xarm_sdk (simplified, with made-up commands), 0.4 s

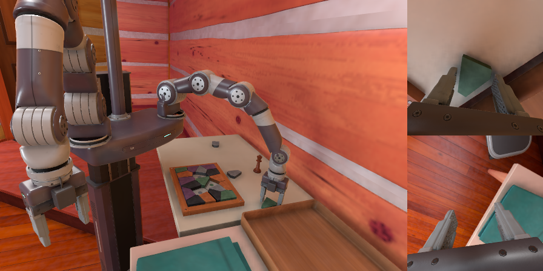R 307 -382 251, -1 0 -100, 1 100 0, 65. L 542 283 25, 0 0 -100, 100 6 0, 61. Base. Camera 731 -504 614, -53 76 -38, 80 59 5
right.set_servo_cartesian([307.1, -382.3, 251.1, 179.9, -0.5, 179.5])
right.set_gripper_position(588)
left.set_servo_cartesian([541.7, 282.7, 25.4, -179.9, -0.2, 93.4])
left.set_gripper_position(550)
base.move(0.0, 0.0, 0.0)

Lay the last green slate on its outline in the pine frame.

right.set_servo_cartesian([307.1, -382.2, 251.1, 179.9, -0.4, 179.5])
left.set_servo_cartesian([541.6, 282.7, 28.0, -179.9, -0.2, 93.4])
left.set_gripper_position(378)
base.move(-0.2, 0.0, 0.0)
